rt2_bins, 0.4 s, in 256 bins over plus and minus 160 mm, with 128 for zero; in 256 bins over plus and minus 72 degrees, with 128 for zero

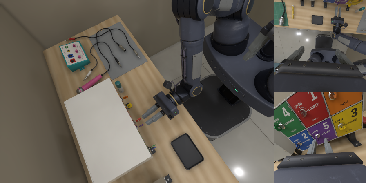R 592 -6 921, 98 8 -19, 0 -93 -37, 26. L 366 129 1269, 0 0 -100, 0 -100 0, 110. Camera 637 148 1563, -10 -40 -91, -87 47 -11

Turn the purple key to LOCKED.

0 149 136 128 97 128 127 195 128 128 128 128 128 128 0
